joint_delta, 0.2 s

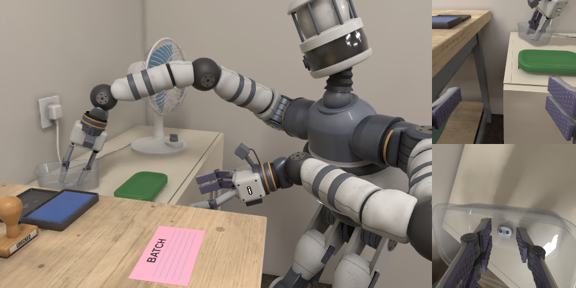R joints 145 5 -23 51 22 -47 80, 650 -372 32, 39 -10 -91, -89 23 -40, 33. L joints 108 35 89 133 15 61 78, 455 -45 66, 72 -60 -35, -64 -77 0, 107. Torso joints 360. Camera 792 513 387, -54 -79 -29, -83 55 4

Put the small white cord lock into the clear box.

R515539589500370510559500
